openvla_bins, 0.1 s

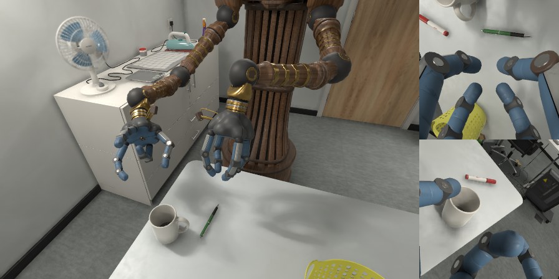R -194 88 644, 23 83 -50, -96 29 4, 105, tips 0 -62 179, 140 0 160, 0 62 179, 26 0 114. L 37 94 640, -20 96 17, -33 -23 92, 36, tips 0 28 179, 28 0 179, 0 -28 179, -28 0 179. Camera 647, -4 -80 -60

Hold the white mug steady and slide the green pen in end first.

128 134 133 128 128 128 136 128 128 128 128 128 128 128 128 128 128 128 128 128 133 132 128 128 128 47 128 128 128 128 128 128 128 128 128 128 128 128
